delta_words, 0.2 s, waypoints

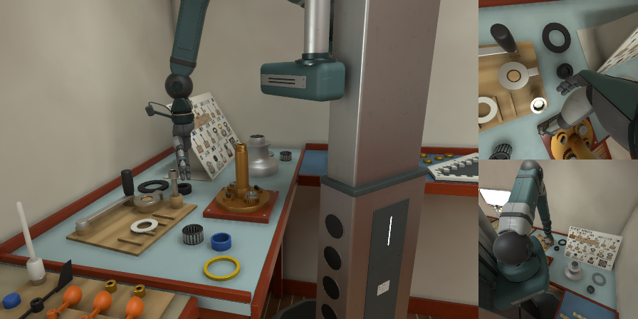R -170 301 871, 13 80 -59, -14 60 78, 82, tips 15 -3 125, 21 94 125, 4 94 125. Base. Camera 408, -1 30 95, 100 4 0

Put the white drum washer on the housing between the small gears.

R left 16 up 2 near 17 ccw 8 tipleft 12 close 4t500502501i500499500m500500500 B500500500
